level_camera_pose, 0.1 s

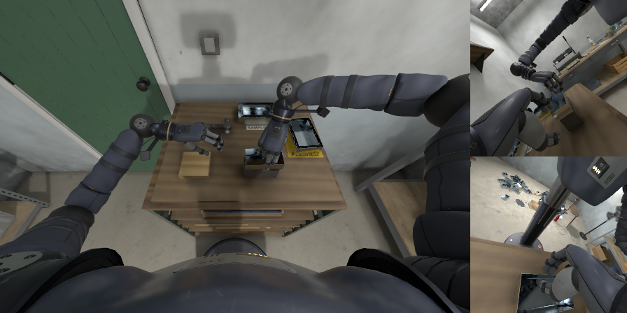R 135 461 307, 7 100 5, -43 7 -90, 18, tips 15 30 124, 24 63 125, 6 63 125, -10 40 66, -22 39 59. L -78 442 325, 56 83 0, -83 56 0, 45, tips 15 -17 124, 23 -77 126, 6 -77 125, -10 -40 66, -22 -39 60. Base. Head 0 56. Camera 614, 0 83 56, 100 0 0
R534615327507600505457507410018t500500500i500500500m500500500r500500500l500500500 L480610331556583500417556500045t500500500i500500500m500500500r500500500l500500500 B500500500 E500500

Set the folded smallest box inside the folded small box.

R530617325503600502480503402018m500500499 Li500500499
